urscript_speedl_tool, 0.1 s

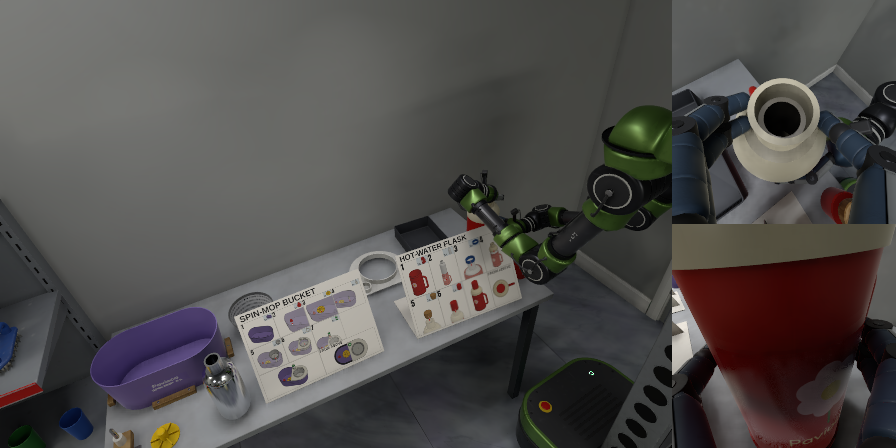R 452 1088 1324, -96 9 26, 26 0 97, 108, tips 0 -62 146, 12 63 147, -12 63 147. L 442 936 1321, 25 64 72, 94 0 -33, 57, tips 0 37 146, 12 -37 147, -12 -37 147. Base. Camera 1205, -8 60 80, 99 14 0

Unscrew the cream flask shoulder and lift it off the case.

speedl(in_tool([0.000, 0.000, 0.000, 0.00, 0.00, 0.00]), a=5) # right
rq_move(67) # right
set_thumb([0.000, 0.000, 0.000]) # right
set_index([0.000, 0.000, 0.000]) # right
set_middle([0.000, 0.000, 0.000]) # right
speedl(in_tool([0.000, 0.000, 0.000, 0.00, 0.00, 0.00]), a=5) # left
rq_move(181) # left
set_thumb([0.000, -0.173, -0.054]) # left
set_index([0.000, 0.137, -0.028]) # left
set_middle([0.000, 0.131, -0.029]) # left
set_base([0.000, 0.000, 0.00])
